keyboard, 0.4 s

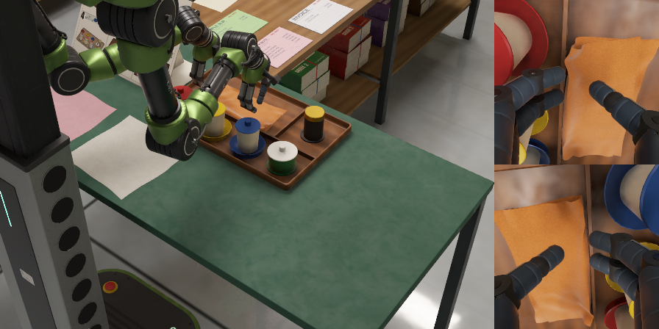R 14 1296 1675, -1 100 -1, -62 -2 -78, 22, tips 0 -20 146, 12 20 147, -12 19 147. L -123 1296 1783, -1 100 0, 62 1 78, 22, tips 0 20 146, 12 -19 146, -12 -19 146. Base. Camera 2168, 0 67 74, 100 1 0

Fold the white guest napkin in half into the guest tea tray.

R> d1 r38 x1 L> d1 r38 w1 x1
